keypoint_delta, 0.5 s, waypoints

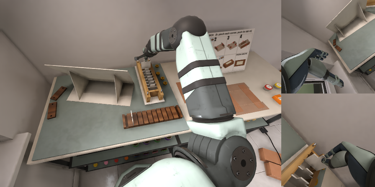R 35 505 659, 3 98 17, -17 -17 97, 0, tips 13 33 104, 14 44 106, 5 37 52, -8 36 47. L -466 322 38, 0 100 -1, 29 -1 -96, 81, tips 13 10 103, 18 -89 104, 3 -89 105, -11 -90 102. Base. Head -31 53. Camera 673, 0 80 60, 100 0 0

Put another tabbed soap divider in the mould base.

R498506499t501509497i502491496m500500500r500500500 L500500500 B500500500 E500500
